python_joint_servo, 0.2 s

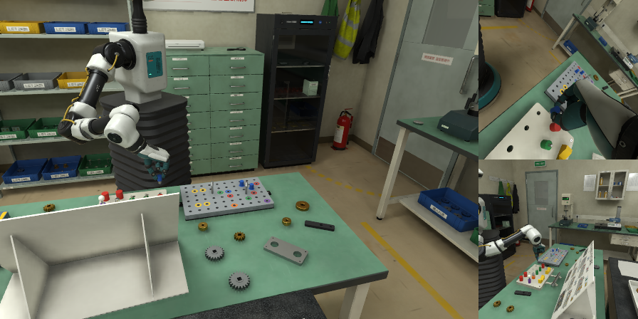R joints 16 45 104 77 -89 -47, 443 -337 98, 0 0 -100, 44 90 0, 2, tips 15 35 124, 16 60 125, 6 44 64, -10 42 56, -22 42 51. Torso joints 352. Base. Camera 1183 -925 624, -51 74 -45, 82 58 3
arm.servo_j([0.272, 0.781, 1.816, 1.343, -1.559, -0.822])
arm.gripper.move(0.002)
arm.move_thumb(0.015, 0.035, 0.124)
arm.move_index(0.016, 0.060, 0.125)
arm.move_middle(0.006, 0.044, 0.064)
arm.move_ring(-0.010, 0.042, 0.056)
arm.move_little(-0.022, 0.042, 0.051)
torso.move(0.352)
base.move(0.000, 0.000, 0.000)

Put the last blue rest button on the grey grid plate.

arm.servo_j([0.397, 0.568, 1.805, 1.089, -1.648, -0.679])
arm.gripper.move(0.000)
arm.move_thumb(0.016, 0.052, 0.118)
arm.move_index(0.018, 0.045, 0.119)
arm.move_middle(0.006, 0.045, 0.063)
arm.move_ring(-0.010, 0.043, 0.056)
